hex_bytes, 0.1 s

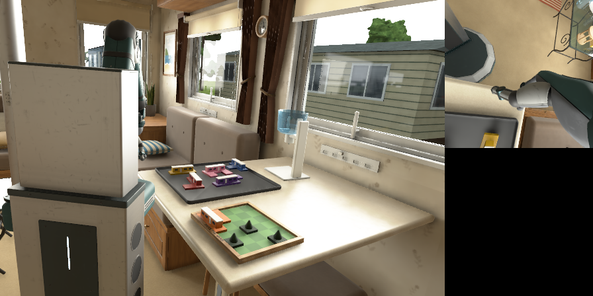R -304 373 1204, 60 80 1, -80 60 -1, 0, tips 69 36 113, 21 41 116, 5 43 114. Base. Camera 449, 2 25 97, 100 -7 0

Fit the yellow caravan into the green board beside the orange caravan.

7837028CC7FF7C57B4FFF800800800800800800800800800800800800
